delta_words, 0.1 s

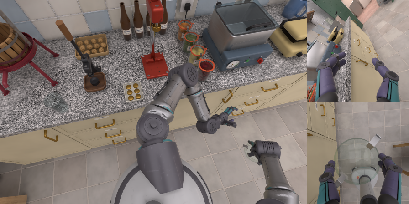R 431 691 105, 36 93 9, 26 0 -97, 78, tips 0 -48 97, 8 41 97, -8 41 97. L 359 660 266, 85 32 41, 2 77 -64, 46, tips 0 31 96, 8 -27 97, -8 -26 97. Camera 762, 0 89 45, 100 0 0

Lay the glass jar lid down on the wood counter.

R right 0 close 15t500527504i500477501m500478501 L right 11 down 11 near 59 tipaway 12 tipleft 1 close 11t500494500i500506499m500505499
